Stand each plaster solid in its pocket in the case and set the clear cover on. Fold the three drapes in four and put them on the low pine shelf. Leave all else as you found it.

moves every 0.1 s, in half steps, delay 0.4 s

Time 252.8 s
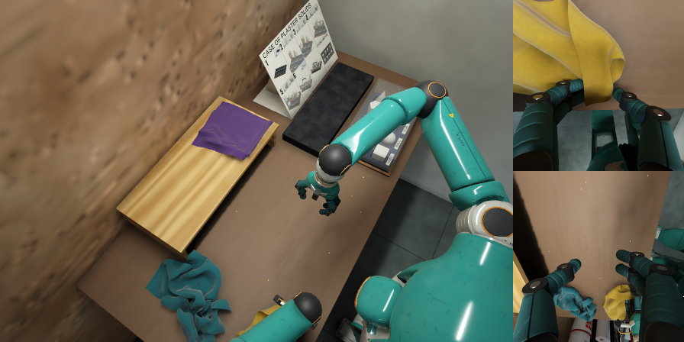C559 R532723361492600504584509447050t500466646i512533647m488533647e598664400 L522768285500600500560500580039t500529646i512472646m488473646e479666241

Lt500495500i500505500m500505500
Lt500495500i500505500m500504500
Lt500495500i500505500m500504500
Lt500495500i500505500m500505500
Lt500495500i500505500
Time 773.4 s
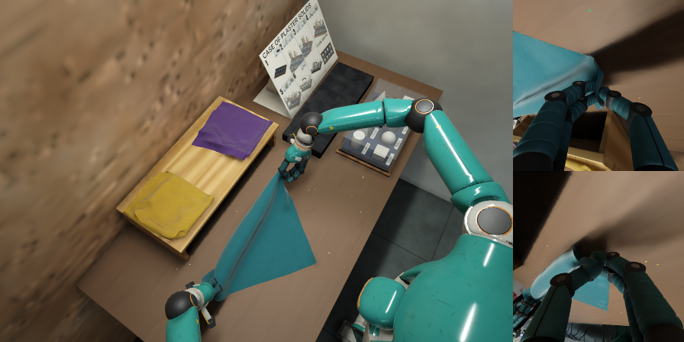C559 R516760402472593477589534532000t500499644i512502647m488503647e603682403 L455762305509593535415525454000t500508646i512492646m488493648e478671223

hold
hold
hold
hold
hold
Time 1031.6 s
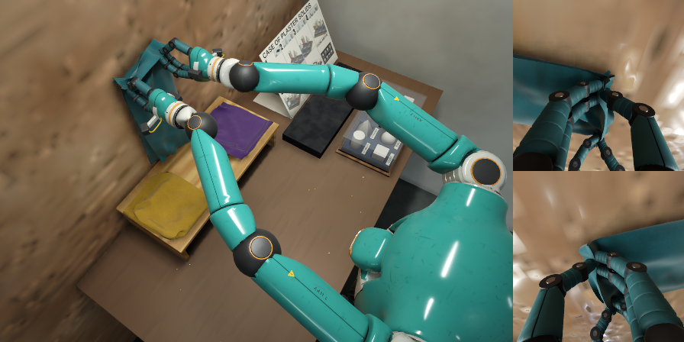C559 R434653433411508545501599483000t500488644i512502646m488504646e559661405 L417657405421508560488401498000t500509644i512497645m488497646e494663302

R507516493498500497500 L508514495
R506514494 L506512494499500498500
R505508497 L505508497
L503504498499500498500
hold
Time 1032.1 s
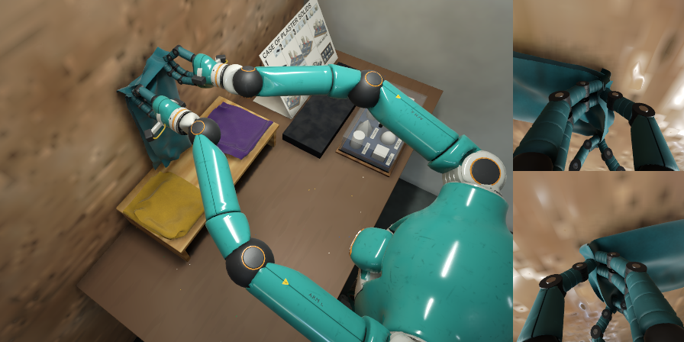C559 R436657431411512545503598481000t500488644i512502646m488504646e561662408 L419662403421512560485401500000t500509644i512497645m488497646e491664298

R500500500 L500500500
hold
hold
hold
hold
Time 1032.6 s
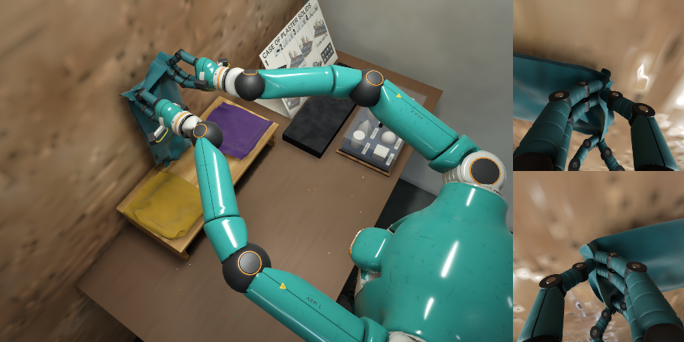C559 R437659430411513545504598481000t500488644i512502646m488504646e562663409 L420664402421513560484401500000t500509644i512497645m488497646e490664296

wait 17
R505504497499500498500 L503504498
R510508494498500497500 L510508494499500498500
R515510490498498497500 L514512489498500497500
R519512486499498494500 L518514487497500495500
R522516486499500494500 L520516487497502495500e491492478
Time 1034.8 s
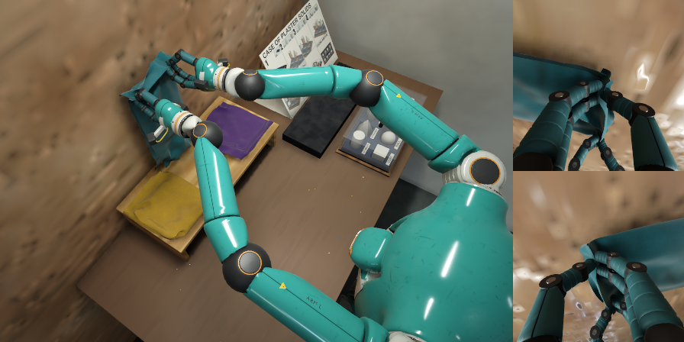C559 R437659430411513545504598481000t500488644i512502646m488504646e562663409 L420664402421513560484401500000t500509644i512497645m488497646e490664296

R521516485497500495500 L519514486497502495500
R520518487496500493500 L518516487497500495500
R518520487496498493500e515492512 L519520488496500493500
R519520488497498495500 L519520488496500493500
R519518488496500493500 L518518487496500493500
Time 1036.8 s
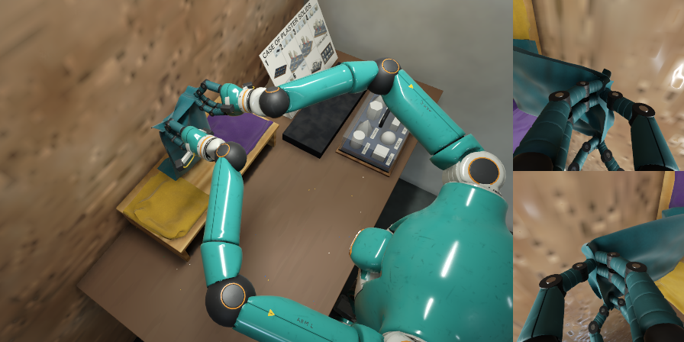C559 R454677418415534541523593471000t500489644i512502646m488504646e573662419 L436682391426533559467406512000t500509644i512497645m488497646e483665281

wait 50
R505506497499500498500 L505506497499500498500
R512512493498500497500 L509512492498500497500
R517520489497498495500 L514518489496500493500
R520524487495498492500 L520524487495502492500e497496488
R524528485495500492500 L523528483495502492500e496496486
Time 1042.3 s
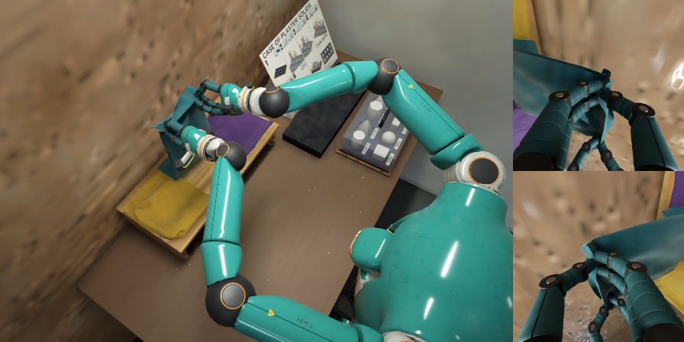C559 R453677418415534541523593471000t500489644i512502646m488504646e573662419 L436682391426533559467406512000t500509644i512497645m488497646e483665281

R524528485495500492500 L523528483495500492500
R522528486495500492500 L521528485495500492500
R522526486495500492500 L522528486495500492500
R523528483494498490500e509494504 L521526485495500492500
R523528483494498490500 L521526485495502492500
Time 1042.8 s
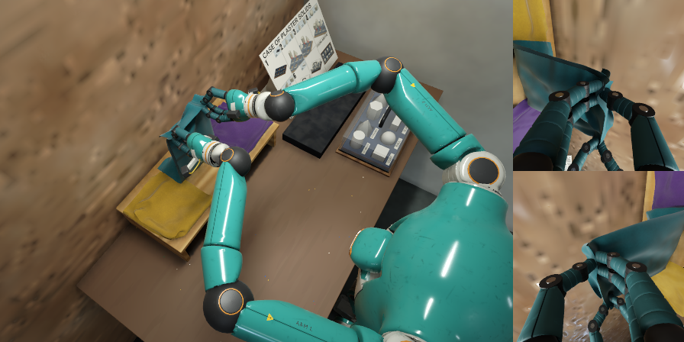C559 R458682415417540539528590468000t500488644i512502646m488504646e576663421 L441687388429540558462409516000t500509644i512497645m488497646e482665278

R523524483496500490500 L523526483494502490500
R524530485496500490500 L521530485492500491500
R522528486495500492500 L521526485493500493500
R522528486495500492500 L522526486495500492500
R524528485495500492500 L521526485495500492500
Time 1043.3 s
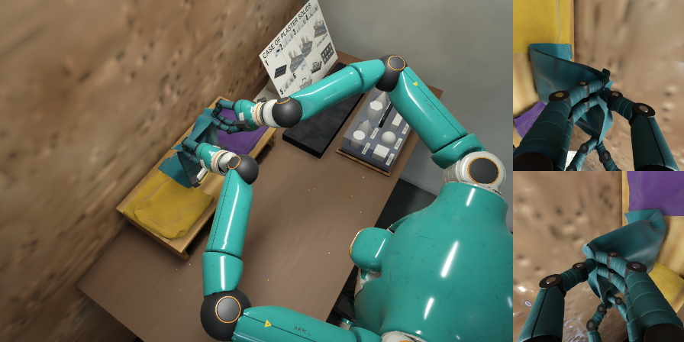C559 R465690411420549536536586463000t500488644i512502646m488504646e578662422 L447695383433548556455413520000t500509644i512497645m488497646e481666275

R524528485495500492500 L521528485495502492500
R522526486494498490500 L521528485494502490500
R522526486493498488500 L521528485494500490500
R521526485493500488500 L519528486493500488500
R521528485493500488500 L519528486492502486500e500496496
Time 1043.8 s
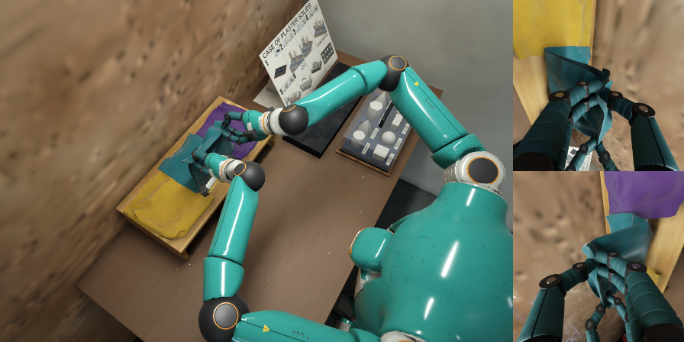C559 R471698406425557533543581460000t500488644i512502646m488504646e580664424 L453702379437557553448418525000t500509644i512497645m488497646e480667273

R521528485493498485500 L519528486492502486500
R520528487493498485500 L519526486492500486500
R517524489494500490500 L516524488493500488500
R512516493495500492500 L512516493496500493500
Re502492499 L505508497498500497500
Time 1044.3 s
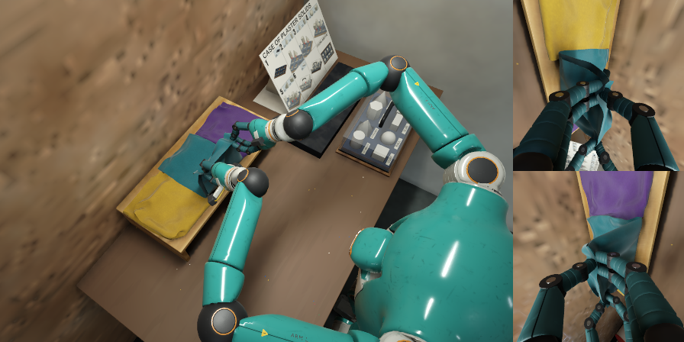C559 R477706402431566529551573455000t500488644i512502646m488504646e581665424 L459711374444566550440426531000t500509644i512497645m488497646e479668271

R502500499 L502502499
hold
hold
hold
hold
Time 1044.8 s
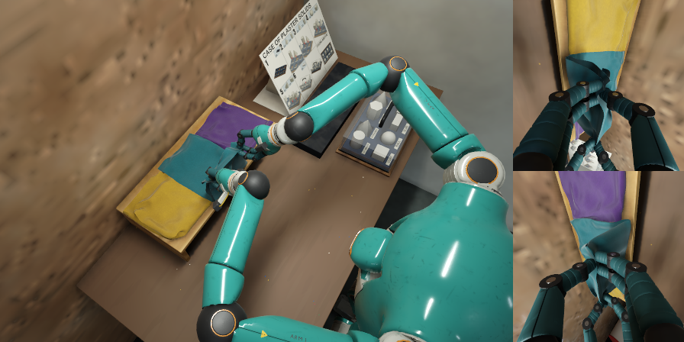C559 R481711399437574524558566452000t500488644i512502646m488504646e581665424 L463716372450573546434433535000t500509644i512497645m488497646e479669270

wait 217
R493500504 L495498503
R486498508 L488496507
R481496512 L483496511
R475494516 L478494514
R473494517 L476492515
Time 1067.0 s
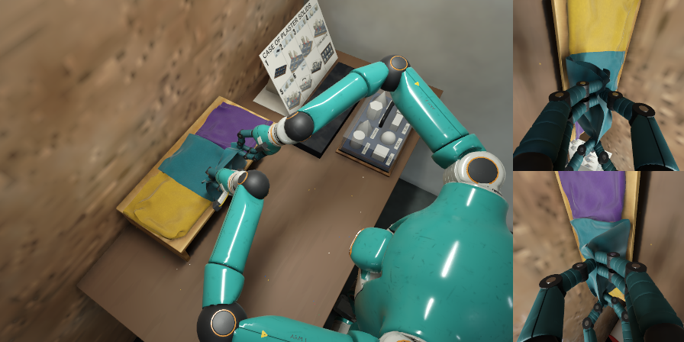C559 R481711399437574525558566452000t500488644i512502646m488504646e581665424 L463716372450573546434433535000t500509644i512497645m488497646e479669270

R473496517 L476494515498500501500
R473498517501500502500 L476496515
R473500517 L476498515501500502500
R473504517502500503500 L475500516
R473504517 L474504514502500503500
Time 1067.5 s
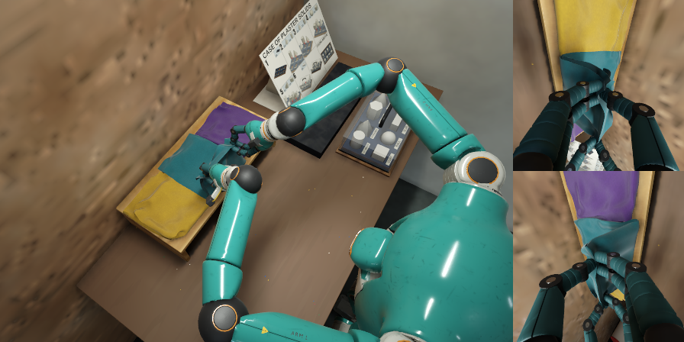C559 R476710403437574524558566452000t500488644i512502646m488504646e578665423 L458714375450573546434433535000t500509644i512497645m488497646e480669273

R473506517502500503500 L475506516
R473506517 L475506516502500503500
R473508517502502503500 L475506516
R474508514 L475506516502500503500
R475510516502500503500 L476508515
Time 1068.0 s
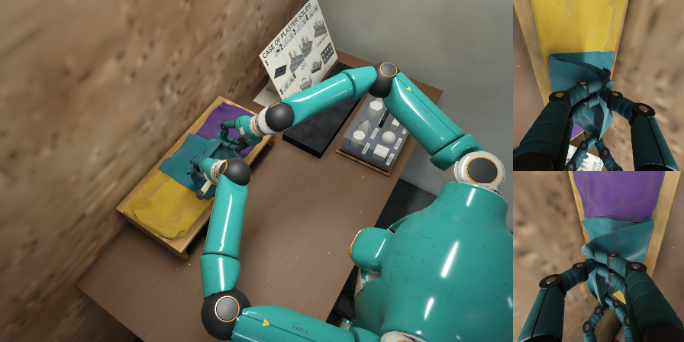C559 R468711407436572525557567452000t500488644i512502646m488504646e574667421 L451714379449573547435432535000t500509644i512497645m488497646e481670277

R475512516 L475510513502500503500
R476514515502500503500 L476512515502500503500
R476514515503500505500 L476514515503498505500
R476516515503500505500 L478514514503498505500
R478518514503502505500e487510491 L480516513505500504500
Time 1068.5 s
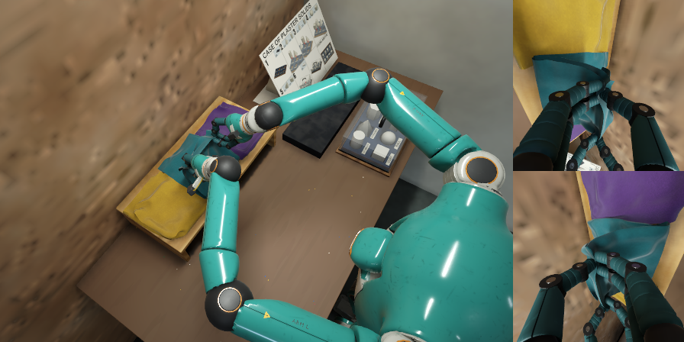C559 R461713412434570527555569453000t500488644i512502646m488504646e570670418 L444716384448571548437430534000t500509644i512497645m488497646e482673281

R477520512503502505500e487510491 L479516511503500505500
R477518512501500506500e487514491 L479518511503500505500
R480518513501500506500 L480518513503500505500
R480520513503500505500 L480518513503500505500
R481526512502500503500 L481522512503500505500
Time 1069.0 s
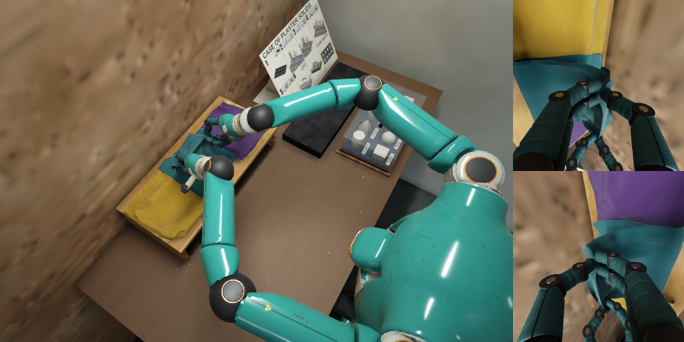C559 R454717416432567529552572455000t500488644i512502646m488504646e566674416 L438720388445567549440427532000t500509644i512497645m488497646e483677285

R481524512503500505500 L481520512503498505500
R481522512503502505500 L483522511503498505500
R483526511503500505500 L483524511503500505500
R485526510503500505500 L483524511503500505500
R485526510503500505500 L485522510503500505500
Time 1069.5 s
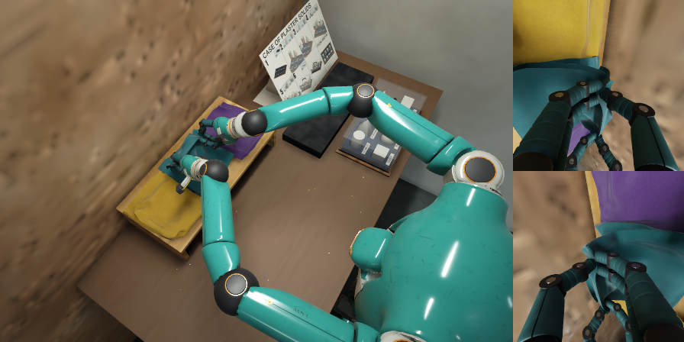C559 R448723420429563530549576456000t500488644i512502646m488503646e563679413 L432725391442563551443423530000t500509644i512497645m488497646e484681289

R486522508 L488520507
R492516505502500503500 L492514505501500502500
R497506502 L495506503
hold
hold
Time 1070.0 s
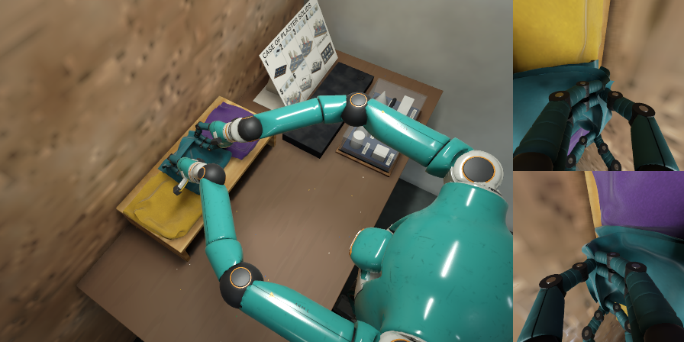C559 R443730423426559532545579459000t500489644i512502646m488503646e560684410 L427731394439559552446420527000t500509644i512497645m488497646e486686293

hold
hold
hold
hold
hold
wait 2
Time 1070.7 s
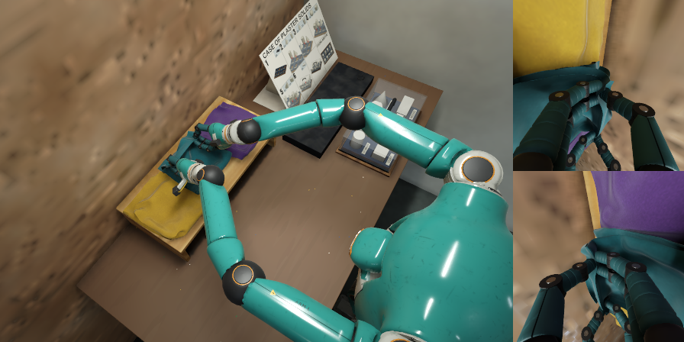C559 R442732424425558533544580459000t500489644i512502646m488503646e559686409 L426733395438558553447420527000t500509644i512497645m488497646e487688294

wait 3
R503494498499500498500 L504494495
R508486495 L509488492
R515478490498500497500 L515480490500500496500e490478485
R520474487497500495500 L519476488499500494500
R522472486497500495500 L522474486497500495500
R522474486497500495500 L522474486
R522472486497500495500 L522474486498500497500
R524472485497500495500 L522476486497500495500
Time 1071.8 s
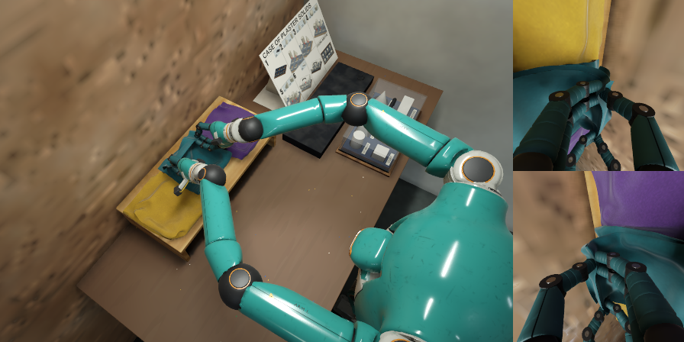C559 R445728422426560532546579458000t500489644i512502646m488503646e561684411 L429730393439560553446421527000t500509644i512497645m488497646e485685292

R525474487496500493500 L522476486496500493500
R524474485496500493500 L524476485496500493500
R524474485497500495500 L524478485497500495500
R525478484499500494500e513474509 L524480485497500495500
R526480486496500493500e514474508 L524480485496502493500
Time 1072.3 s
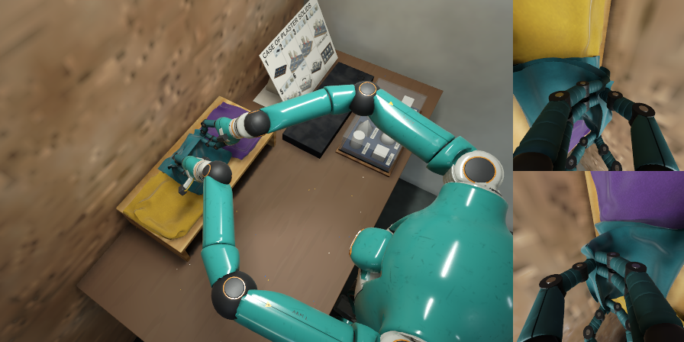C559 R451721418429564530549575456000t500488644i512502646m488503646e565678415 L435723389442563551442424529000t500509644i512497645m488497646e483680286

R527480483496500493500 L525480484496502493500
R529484482497500495500 L529486482497500495500
R531492481497500495500 L528494480497500495500
R532494483498498497500 L529496482
R532498483498498497500 L529498482498500497500
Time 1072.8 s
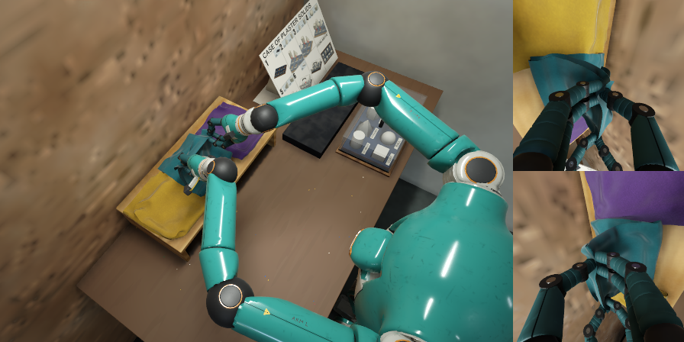C559 R458714414433569528553571453000t500488644i512502646m488503646e568672417 L442717385446568549439428532000t500509644i512497645m488497646e482675282

R526502486500500496500 L524502485498500497500
R519500488 L516502488
R508500495499500498500 L507502493499500498500
R502500499
hold
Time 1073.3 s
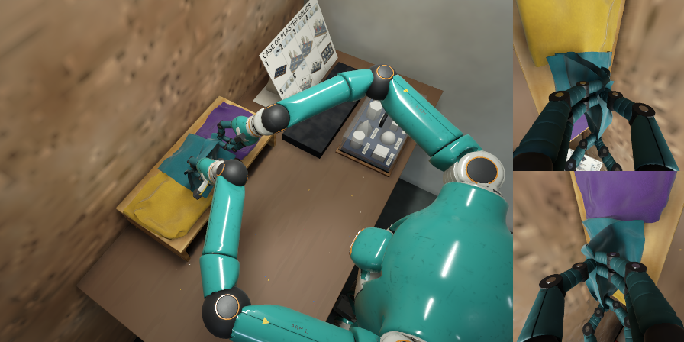C559 R467713408435572526556568452000t500488644i512502646m488503646e573669420 L450716380448571548436431534000t500509644i512497645m488497646e480672277

hold
L500500500
hold
hold
hold
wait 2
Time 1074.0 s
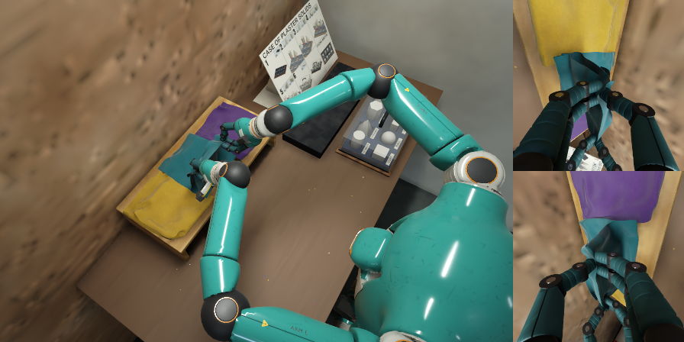C559 R468713407436573526557567452000t500488644i512502646m488503646e574668421 L451716379449572547435432534000t500509644i512497645m488497646e480672276

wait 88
R497504502 L497504502
R493508504501500502500 L493508504501500502500
R489514509502500503500 L488512507502500503500
R485516510502500503500 L485514510502500503500
R483516511502500503500 L485516510502500503500
R483516511502500503500 L485516510502500503500
R485518510500500504500 L485516510502500503500
R485518510500500504500 L483516511502498503500
R483518511502502503500 L485516510502500503500
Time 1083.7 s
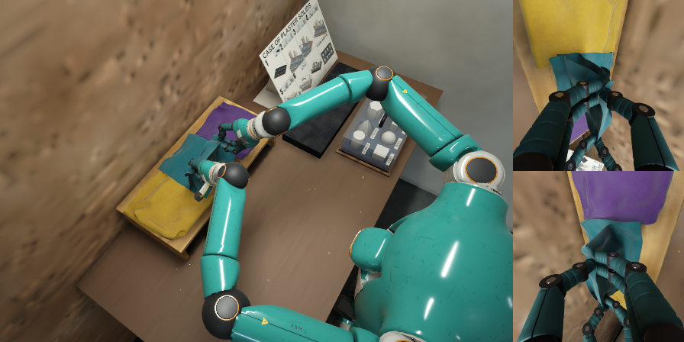C559 R466715409435571526556568453000t500488644i512502646m488503646e573670420 L449718380448571548437430534000t500509644i512497645m488497646e480674277

R483518511502502503500 L485516510502500503500
R485518510503500505500 L485516510502500503500e504506510
R485516510 L483516511502500503500e504506510
R483516511502500503500 L483514511502500503500
R483518511502500503500 L484518508502500503500
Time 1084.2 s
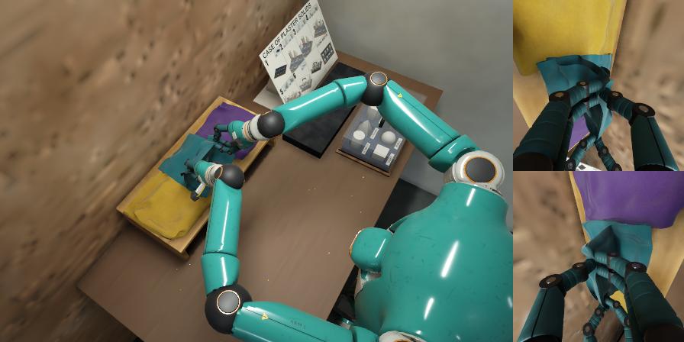C559 R462719411433569527553571454000t500488644i512501646m488503646e571674419 L445722383446568549438428532000t500509644i512497645m488497646e481677280

R483516511503500505500 L485516510503500505500
R482516509504500507500 L483514511504498507500
R483516511504500507500e491510494 L483514511504498507500
R483516511503502508500 L485514510504500507500
R482514509503502508500 L482514509504500507500
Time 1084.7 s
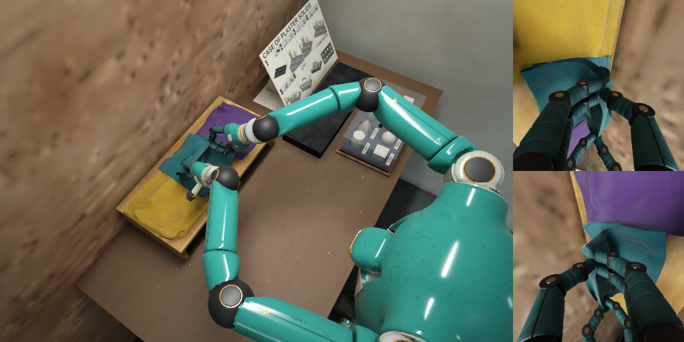C559 R457725415430566529551574455000t500488644i512502646m488503646e568678418 L440727386443565550441425531000t500509644i512497645m488497646e482680283

R483516511504500507500 L483514511504500507500
R482514513504500507500 L483512511504500507500
R481514512504500507500 L483512511504500507500
R480514510503500505500 L480512510503498505500
R481512512502502503500 L481512512504498502500
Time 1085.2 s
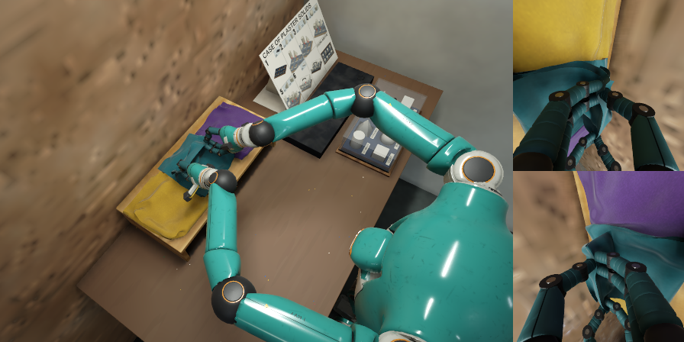C559 R452729418427560532545578458000t500489644i512502646m488503646e566682416 L435731389439560552446421528000t500509644i512497645m488497646e483684285

R481510512502502503500 L481508512504500502500
R480508513 L481508512
R483508511501500502500 L483506511501500502500
R488504507 L488504507
R495504503
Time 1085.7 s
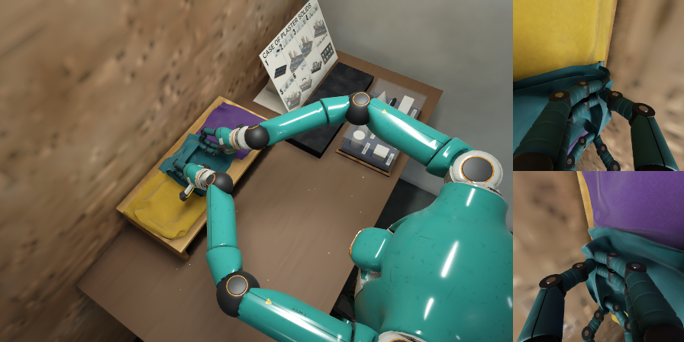C559 R446733421424555534542582460000t500489644i512502646m488503646e563687413 L430734392436555554449417524000t500509644i512497645m488497646e484688289

L497500499
hold
hold
hold
hold
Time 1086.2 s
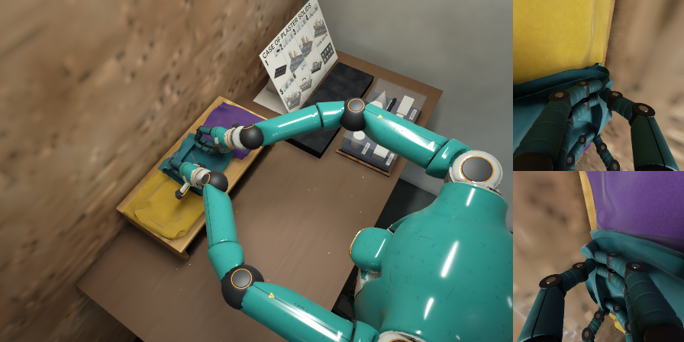C559 R443734423423554535540583461000t500489644i512502646m488503646e560689410 L427736395436554554450417524000t500509644i512497645m488497646e486690292

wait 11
R498504501499500498500 L498504501499500498500
R497508502497498495500 L498506504497500495500
R497508502496498493500 L498508504496500493500
R497508502496500493500 L499508503496500493500
R498510501496500493500 L498510501496502493500
R498510501496500493500 L497510502496502493500
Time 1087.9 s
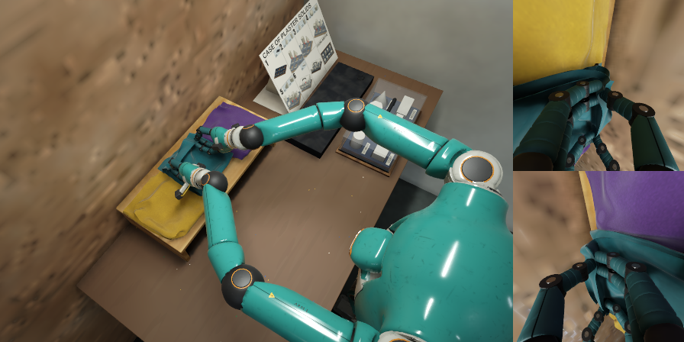C559 R442735423423554535541583461000t500489644i512502646m488503646e560689409 L426736395436554554450417524000t500509644i512497645m488497646e487690293

R497508502497500495500 L497508502496500493500
R497508502497500495500 L498508501497500495500
R498506501 L498506501498500497500
R498504501499500498500
L500500500
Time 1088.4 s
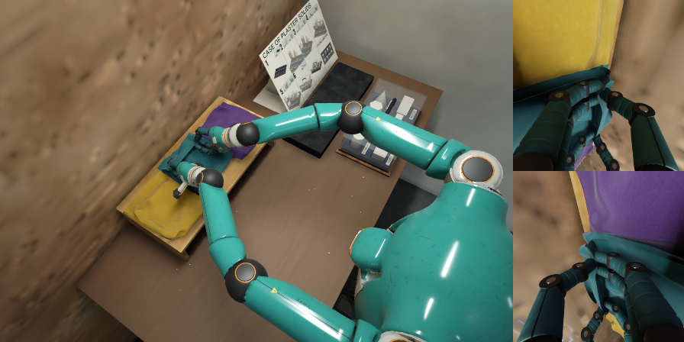C559 R442738424427560532546578458000t500489644i512501646m488503646e558689407 L426739395440560552445421528000t500509644i512497645m488497646e488690296

hold
hold
hold
hold
hold
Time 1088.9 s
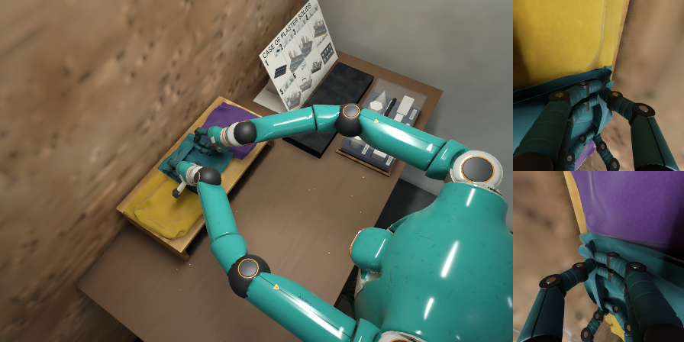C559 R441739424428563530548576456000t500489644i512501646m488503646e557689405 L425740396442563551443423529000t500509644i512497645m488497646e490690298

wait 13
R500498500i500484491 L500498500
R500496500t500515492i500491494m500489494 L500496500t500485492i500509495m500511494
R500494500t500502499i500506499m500504499 L500496500t500500498i500495499m500496498
R501494502t500491501i500517501m500516500 L500496500t500511501i500484501m500484500
R501496502t500489502i500519502m500518501 L500496500t500514502i500482502m500482501
R500496500t500488502i500516501m500515501 L500494500t500513502i500484502m500484502
R500496500t500495501i500507501m500507501 L500494500t500506501i500493501m500493501
R500494500i500502500m500502500 L500494500t500501500i500498500
